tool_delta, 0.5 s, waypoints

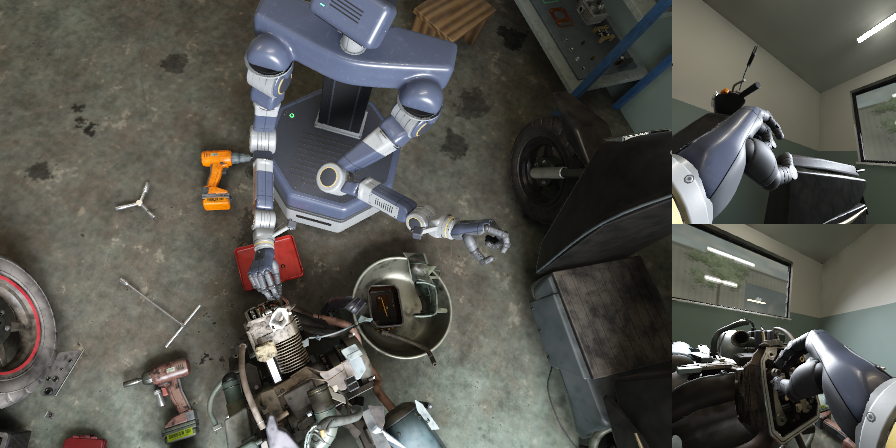R -29 1283 286, 39 43 -81, -35 -75 -57, 15, tips 15 32 125, 24 62 126, 6 62 125, -10 41 66, -21 39 59. L 511 964 315, 57 -4 -82, -40 86 -32, 12, tips 18 -28 106, 17 -66 108, 6 -43 74, -10 -40 66, -22 -39 60. Base. Camera 1641, 10 92 37, 99 -11 0

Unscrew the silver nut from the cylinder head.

R500501509499500499499t500499500i500500499m500500500r500500499l500500500 L500500500500500500501t500500500i500500500m500499499r500500500l500500500 B500500500
